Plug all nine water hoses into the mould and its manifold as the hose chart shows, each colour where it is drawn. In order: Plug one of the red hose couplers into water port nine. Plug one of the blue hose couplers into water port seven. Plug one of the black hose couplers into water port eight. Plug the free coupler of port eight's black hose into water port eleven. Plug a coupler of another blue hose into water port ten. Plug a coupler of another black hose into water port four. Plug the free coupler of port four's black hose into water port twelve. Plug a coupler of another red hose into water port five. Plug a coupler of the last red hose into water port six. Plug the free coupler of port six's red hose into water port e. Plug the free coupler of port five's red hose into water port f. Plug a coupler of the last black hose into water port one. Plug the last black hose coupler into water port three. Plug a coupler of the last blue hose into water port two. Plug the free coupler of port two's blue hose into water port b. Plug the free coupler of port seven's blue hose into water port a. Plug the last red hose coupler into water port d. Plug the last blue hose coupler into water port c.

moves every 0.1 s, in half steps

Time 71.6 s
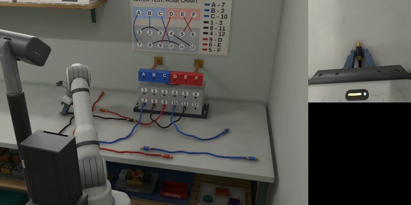C526 R376718673457590510523500597025e422629583

hold
hold
hold
hold
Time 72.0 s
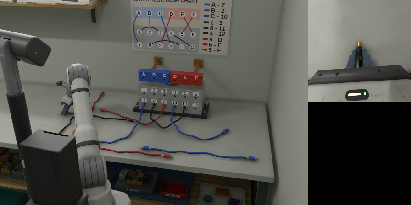C526 R376718673457590511523500597015e422629583

hold
hold
hold
hold
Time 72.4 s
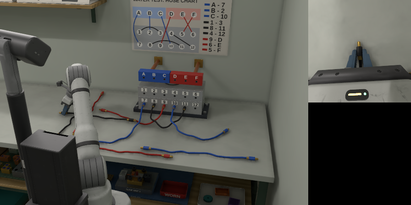C526 R376718673457590511523500597015e422629583

hold
hold
hold
hold
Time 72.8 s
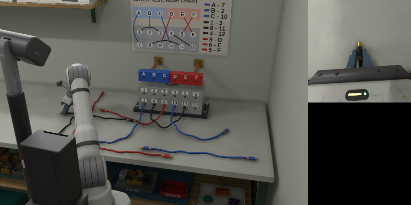C526 R376718673457590511523500597015e422629583

hold
hold
hold
R495484489500502500500
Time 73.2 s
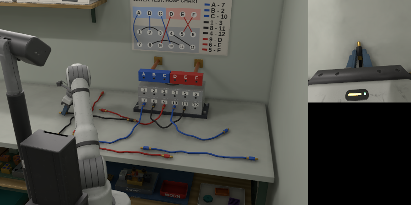C526 R376718673457590510523500597015e422629583

R491462475500506500500
R485440450500516500500
R481432429498524501500
R479430411500528500500
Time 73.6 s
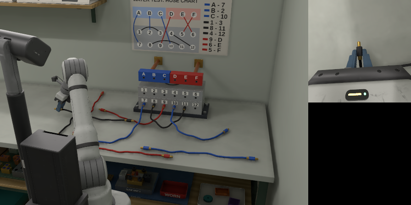C526 R372705661458589516536500593015e422618572

R479434404500532500500
R483438399500536500500
R489440398498538501500
R496442398498540501500
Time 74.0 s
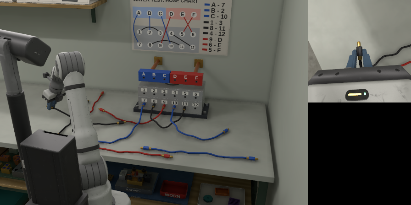C526 R369692639464589528560500580015e424603548

R507446400500542500500
R525450410501544502500
R546454420501546502500
R575462435501550502500
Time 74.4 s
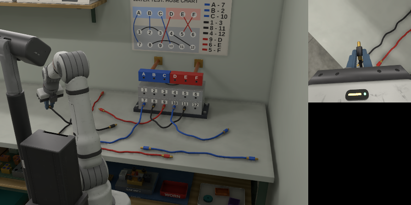C526 R374682622472588538581500559015e433595524

R598470449500550500500
R617480468500548500500
R626488486500544500500
R628496499502538499500
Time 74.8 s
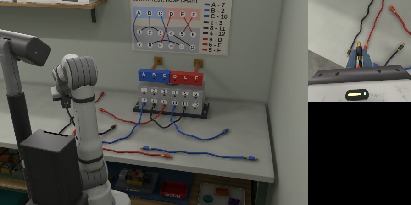C526 R400677613487587547597501525015e443594506

R629500508502534499500
R627502513500532500500
R628504518499528498500
R627506523501524497500
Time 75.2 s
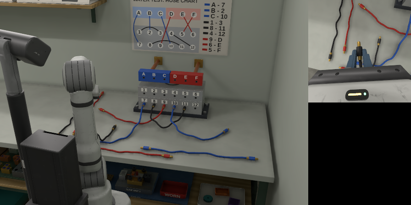C526 R428678615498587550600500504015e443595500

R627508528502522499500
R625508532502520499500
R624508534502518499500
R625510536502516499500
